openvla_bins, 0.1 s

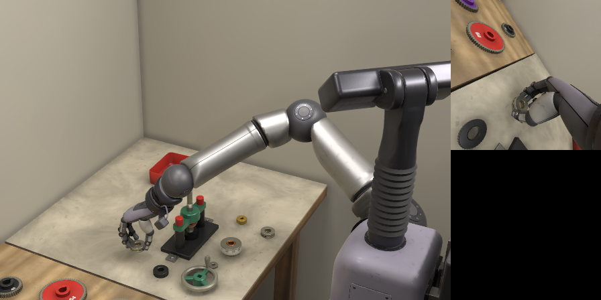R -195 209 1595, 0 88 48, -94 -16 29, 27, tips 13 20 104, 19 59 106, 4 60 105, -11 54 102. Base. Camera 1848, 1 -88 -48

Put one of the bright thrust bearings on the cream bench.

128 133 130 128 128 128 39 128 128 128 128 128 128 128 128 128 128 128 128 128 128 128
